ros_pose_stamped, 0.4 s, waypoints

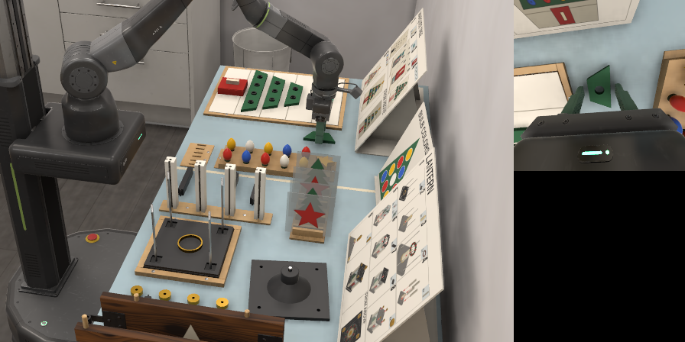R 673 137 18, 0 0 -100, -2 -100 0, 58. Base. Camera 760 -1529 1041, -13 81 -57, 98 17 2
pose: {position: {x: 0.6730, y: 0.1366, z: 0.0179}, orientation: {x: -1.000, y: 0.011, z: 0.001, w: 0.001}}
gripper: {position: 0.0579}
base: {forward: 0.0000, left: 0.0000, turn_left: 0.000}

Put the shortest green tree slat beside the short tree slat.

pose: {position: {x: 0.6731, y: 0.1360, z: 0.0136}, orientation: {x: -1.000, y: 0.012, z: 0.000, w: 0.001}}
gripper: {position: 0.0179}
base: {forward: 0.0000, left: 0.0001, turn_left: 0.000}
